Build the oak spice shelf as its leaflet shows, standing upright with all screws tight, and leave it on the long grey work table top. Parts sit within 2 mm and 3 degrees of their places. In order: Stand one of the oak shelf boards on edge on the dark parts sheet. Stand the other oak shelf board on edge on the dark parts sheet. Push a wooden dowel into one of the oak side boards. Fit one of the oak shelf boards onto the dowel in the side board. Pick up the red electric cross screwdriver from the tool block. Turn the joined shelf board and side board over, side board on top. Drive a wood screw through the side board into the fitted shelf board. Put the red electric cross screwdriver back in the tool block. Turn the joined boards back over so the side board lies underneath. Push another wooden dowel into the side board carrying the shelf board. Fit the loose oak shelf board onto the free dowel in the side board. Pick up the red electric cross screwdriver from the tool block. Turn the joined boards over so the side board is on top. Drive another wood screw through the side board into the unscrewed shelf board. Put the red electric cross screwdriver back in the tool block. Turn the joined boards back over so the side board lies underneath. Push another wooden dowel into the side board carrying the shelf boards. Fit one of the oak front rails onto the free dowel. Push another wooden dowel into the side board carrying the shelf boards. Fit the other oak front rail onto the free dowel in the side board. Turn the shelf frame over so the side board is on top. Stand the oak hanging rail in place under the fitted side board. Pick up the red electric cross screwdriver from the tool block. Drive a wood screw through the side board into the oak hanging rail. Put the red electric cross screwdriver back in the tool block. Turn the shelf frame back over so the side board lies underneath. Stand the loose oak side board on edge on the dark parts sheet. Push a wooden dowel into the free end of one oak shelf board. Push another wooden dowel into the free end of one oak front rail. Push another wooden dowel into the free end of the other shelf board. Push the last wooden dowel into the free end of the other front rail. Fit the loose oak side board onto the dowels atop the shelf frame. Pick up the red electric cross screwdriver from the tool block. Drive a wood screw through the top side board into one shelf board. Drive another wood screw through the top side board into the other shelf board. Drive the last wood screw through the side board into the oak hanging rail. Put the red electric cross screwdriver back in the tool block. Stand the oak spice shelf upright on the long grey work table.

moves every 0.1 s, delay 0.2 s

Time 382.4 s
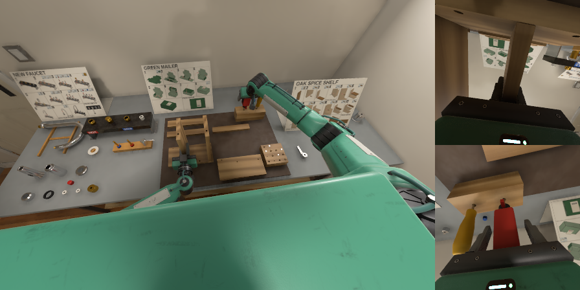C558 R543650427493585552401500486075e602606323 L458658351486503599401501486018e392641242 E491558

R501489493 L501501498499500502532
R502478486
R504465478e519489496
R505458471e523487494
R508462466e527489490 L499500499
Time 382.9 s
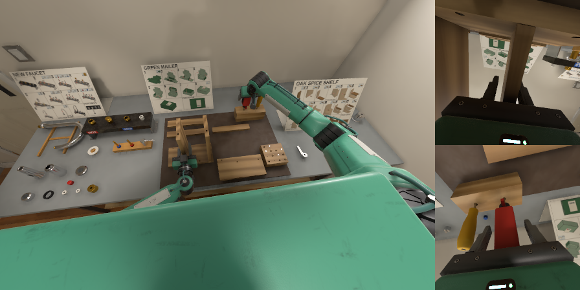C558 R544646425493585552401500487075e604605322 L458658351486504599401500486049e392641242 E491558

R512475462500498499460 L499500498
R518493460501491495460 L500499490
R521507459502483490460 L502498480e496498492
R522513461504475484475 L505498467e495498485
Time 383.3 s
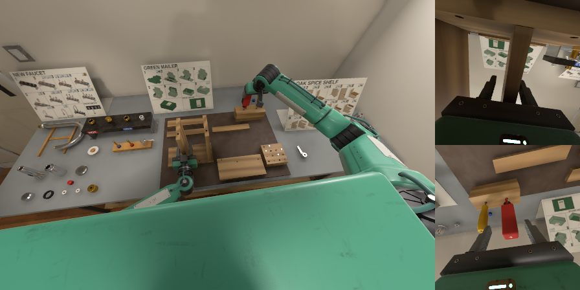C558 R547632412493585552401500486066e616600317 L458658351486504599401499486050e392641242 E491558

R520511464505470480500 L506497459
R518510466505468479500 L503498456500500499500
R518511467504467479500 L498498458497501497500
R518511467504467478500 L483502466489502492500e472483478
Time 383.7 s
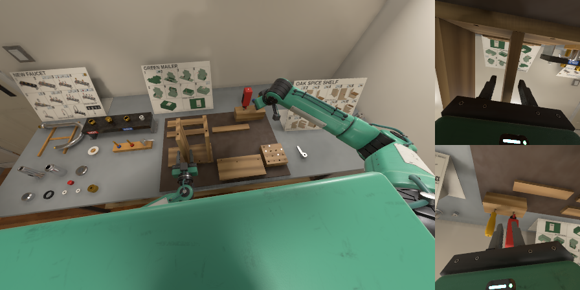C558 R556636396493583555414522455019e631596306 L459658339486504599401499486050e390640235 E491558

R518510467505468478500 L466505476481504485500e455469483
R517511467505468478500 L451507484476503478500e441454488
R517511467505468478500 L443507487473502473500e436440492
R518510467505468478500 L440506488472499470500e437429494
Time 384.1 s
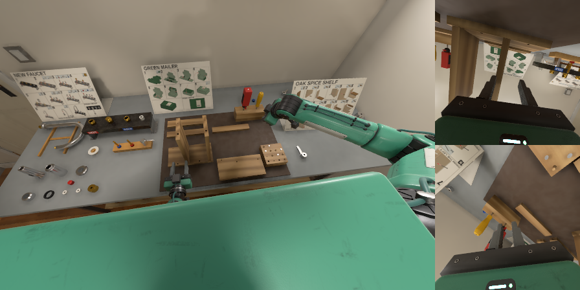C558 R564641382493582557455549425019e642587296 L453659325491521597401509489050e378633225 E491558

R519510466505469477500 L444505491473495469500e447427498
R519510466505469477500 L465504509475489469500e470454513
R519511467505469477500 L488504531475483470514
R519512468505469477500 L506504547474479471500
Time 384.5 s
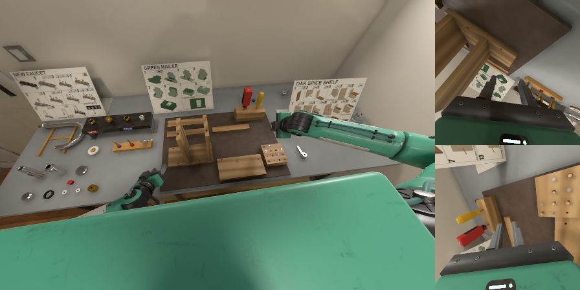C558 R572646369492580560512560421019e652578286 L430662320508557582413543478050e354605222 E491558

R520512468505470476500 L514504553473477473500
R519511467506470476500 L517503553473477474500e524523559
R518510466506470476500 L518502551472477475500e527519560
R519510466505470476500 L518501549470478475500
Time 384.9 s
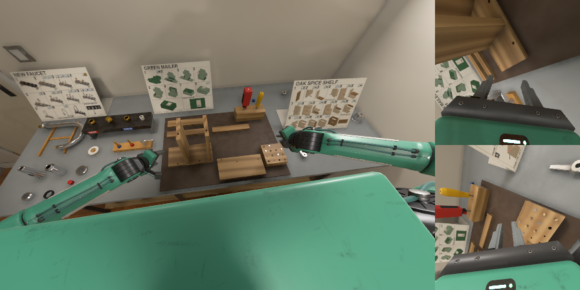C558 R580651355492578562564552443019e657569277 L428664338517578560449559438064e355607239 E491558

R519510466505470475500 L519500549469479475500
R519510467506470475500 L520499549469482475500
R517511469505472477500 L522498549470485475500
R512514477503481484500 L523498549479490481500
